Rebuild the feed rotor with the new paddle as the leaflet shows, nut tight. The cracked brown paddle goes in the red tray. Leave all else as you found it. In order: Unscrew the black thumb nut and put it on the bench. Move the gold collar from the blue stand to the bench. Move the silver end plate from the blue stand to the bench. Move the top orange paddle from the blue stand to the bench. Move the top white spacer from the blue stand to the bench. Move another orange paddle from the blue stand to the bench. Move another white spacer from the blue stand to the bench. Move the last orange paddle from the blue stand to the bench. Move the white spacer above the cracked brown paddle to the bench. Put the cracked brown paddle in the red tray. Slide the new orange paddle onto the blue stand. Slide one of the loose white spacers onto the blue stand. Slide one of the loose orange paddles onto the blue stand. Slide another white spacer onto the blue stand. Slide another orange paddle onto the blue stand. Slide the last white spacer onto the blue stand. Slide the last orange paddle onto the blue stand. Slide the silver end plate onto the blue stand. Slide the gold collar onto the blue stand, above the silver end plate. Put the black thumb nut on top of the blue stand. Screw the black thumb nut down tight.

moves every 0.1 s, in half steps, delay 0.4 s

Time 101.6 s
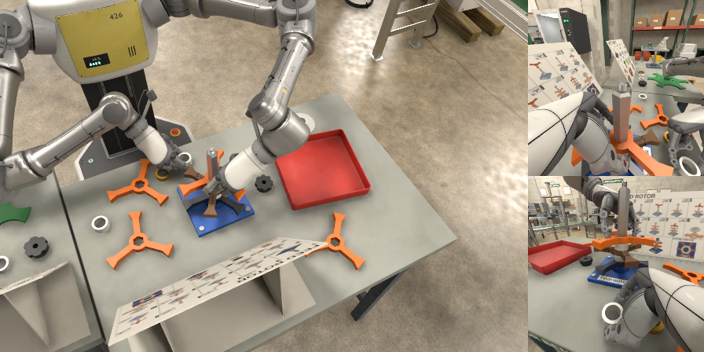C556 R457743427548584526548500412022t514523634i518573635m507548568r489547560e350716388 L482717395454584529552500585038t513486634i516412635m506453580r489456571e528663487

Rt500499500i500501500 Li500505500
Lt500498500i500505500
Rt500499500i500500499 Lt500498500i500505500
Ri500501500 Lt500497500i500505500
Rt499496500i500504500 Lt500497500i500504500
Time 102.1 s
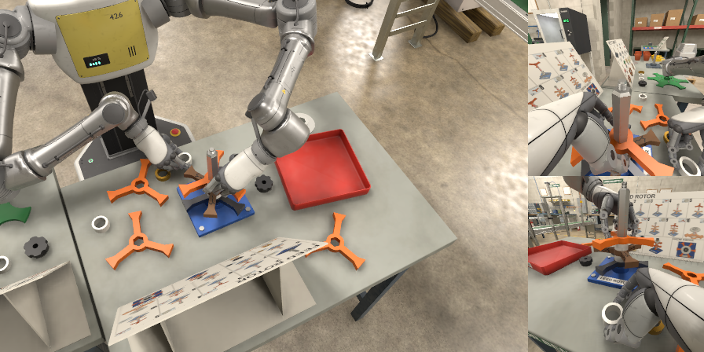C556 R457743427548584526548500412024t514521634i517574636m507548568r489547560e350716388 L482717395454584529552500585034t513485634i516416635m506453580r489456571e528664487

Rt499493500i500510500m500499505r500498505 Lt500497500i500504500
Rt499495500i499509500m500499506r500497507 Lt501496500i500505500
Rt500498500m500500506r500497507 Lt501496500i500499500
Rt500501500m500500507r500499506 Lt500497500i500503500
